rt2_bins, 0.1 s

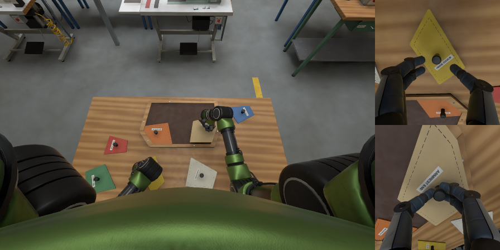R 457 -114 930, -7 -2 -100, -65 -76 6, 8, tips 0 -13 145, 12 12 146, -12 13 146. L 186 206 931, -1 -6 -100, 19 98 -6, 48, tips 0 33 145, 12 -32 147, -12 -32 147. Base. Head 0 66. Camera 92 1 1781, 41 0 -91, 0 -100 0

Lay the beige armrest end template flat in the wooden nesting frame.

0 128 128 125 128 128 128 255 128 128 128 128 128 128 128 128 128 128 128 128 128 128 128 157 128 128 128 128 128 128 128 128 128 128 128 128 128 128
